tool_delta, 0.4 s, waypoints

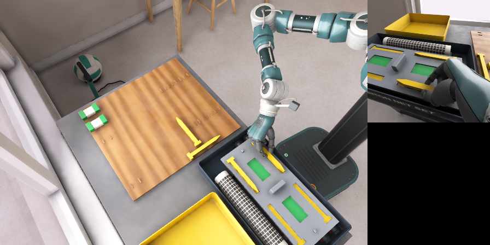R 272 938 410, 34 80 -49, -83 1 -56, 2, tips 16 35 124, 16 60 125, 7 45 62, -11 43 56, -22 41 51. Base. Camera 1005, -2 87 50, 100 3 0

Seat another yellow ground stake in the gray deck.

R502499498501500501499t501510497i501491497m500500500r500500500l501499501 B500500500
